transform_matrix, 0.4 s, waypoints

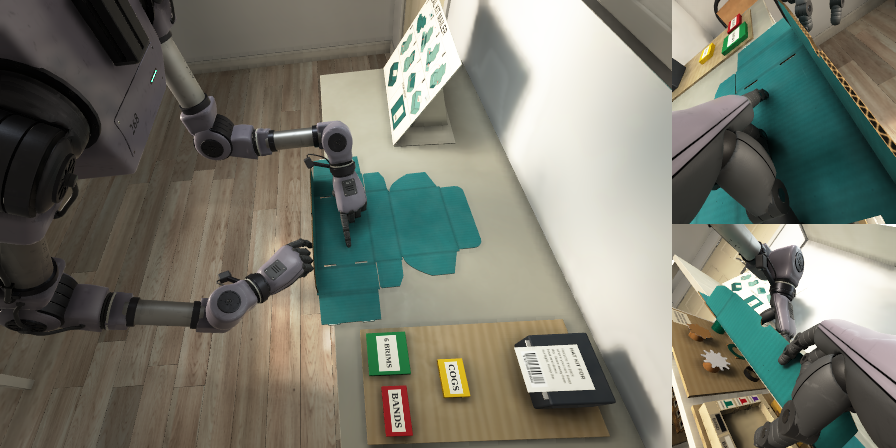R 273 -108 831, 41 37 -84, 62 56 55, 50, tips 15 0 125, 24 88 125, 5 43 75, -11 40 66, -27 38 59. L 387 44 792, -1 12 -99, -18 98 12, 96, tips 11 33 112, 31 -147 92, 5 -44 74, -11 -40 66, -27 -37 60. Base. Camera 389 -488 1559, -3 55 -83, 100 -6 -8
right matrix: -0.669 0.621 0.409 0.273 0.743 0.560 0.366 -0.108 -0.002 0.549 -0.836 0.831; gripper: 0.050; thumb: 0.015 0.000 0.125; index: 0.024 0.088 0.125; middle: 0.005 0.043 0.075; ring: -0.011 0.040 0.066; little: -0.027 0.038 0.059
left matrix: -0.984 -0.179 -0.014 0.387 -0.180 0.977 0.115 0.044 -0.007 0.116 -0.993 0.792; gripper: 0.096; thumb: 0.011 0.033 0.112; index: 0.031 -0.147 0.092; middle: 0.005 -0.044 0.074; ring: -0.011 -0.040 0.066; little: -0.027 -0.037 0.060
base: 0.000 0.000 0.000

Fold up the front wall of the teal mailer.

right matrix: -0.703 0.668 0.244 0.303 0.711 0.659 0.243 -0.113 0.002 0.344 -0.939 0.833; gripper: 0.056; thumb: 0.015 0.000 0.124; index: 0.025 0.100 0.124; middle: 0.005 0.044 0.074; ring: -0.011 0.040 0.067
left matrix: -0.983 -0.182 -0.023 0.381 -0.184 0.974 0.132 0.046 -0.002 0.134 -0.991 0.783; thumb: 0.016 0.028 0.116; index: 0.030 -0.139 0.102
